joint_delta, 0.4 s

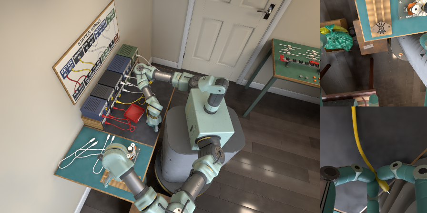R joints 83 31 -100 142 108 -105 -20, 294 -114 13, 0 0 -100, -96 27 0, 5, tips 0 -7 131, 12 7 132, -9 4 130. L joints 121 49 -93 97 -118 136 -89, 458 282 310, 0 0 -100, 0 -100 0, 142, tips 0 82 147, 71 -41 147, -71 -41 147. Torso joints 260. Base. Camera 352 508 1190, -8 -55 -83, -100 6 5

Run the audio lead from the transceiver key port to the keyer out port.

R526500521509544493508495t500502499i495497497m503500498 L499500501501500499501500 B500500500
